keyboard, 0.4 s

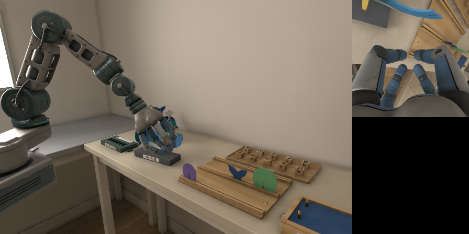R -49 290 736, 52 84 -15, 37 -38 -85, 26, tips 0 -22 158, 22 0 158, 0 23 158, -22 0 157. Base. Camera 383, -1 24 97, 100 6 0

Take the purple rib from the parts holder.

> d15 f8 s15 e16 j1
